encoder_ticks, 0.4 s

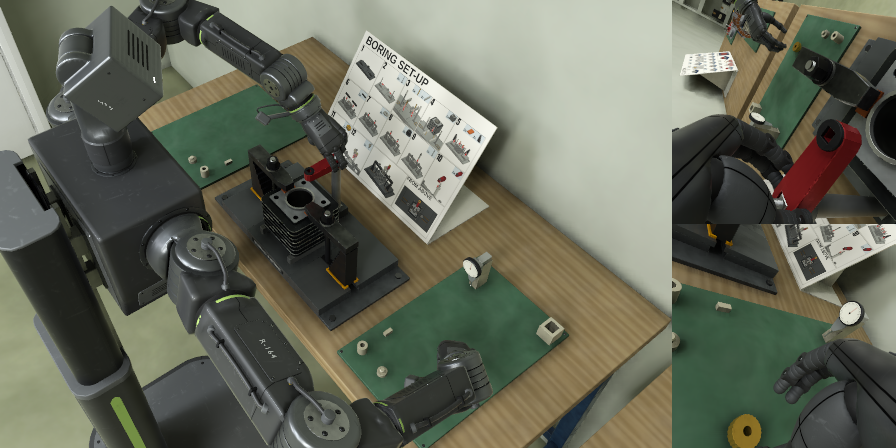R joints 74 100 -99 102 124 -42 -64, 375 -457 63, 0 0 -100, 71 71 0, 44, tips 12 11 104, 20 68 106, 5 68 105, -8 33 55, -18 33 50. L joints 99 36 -100 114 86 -43 -17, 471 -3 189, 32 0 -95, 2 100 1, 22, tips 13 -21 104, 20 -56 105, 5 -56 105, -8 -36 47, -18 -35 43. Torso joints 709. Base. Camera -138 -800 1162, 40 51 -76, 79 -61 0
2890,3182,925,3212,3457,1569,1314,44,12,11,104,20,68,106,5,68,105,-8,33,55,-18,33,50,3175,2462,907,3346,3029,1560,1855,22,13,-21,104,20,-56,105,5,-56,105,-8,-36,47,-18,-35,43,709,0,0,2048

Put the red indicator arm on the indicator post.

2863,3139,870,3171,3514,1636,1239,36,12,16,104,20,63,106,5,63,105,-8,33,55,-18,33,50,3175,2461,906,3347,3023,1559,1866,28,13,-17,105,20,-58,105,5,-59,105,-8,-36,47,-18,-35,43,709,0,0,2048
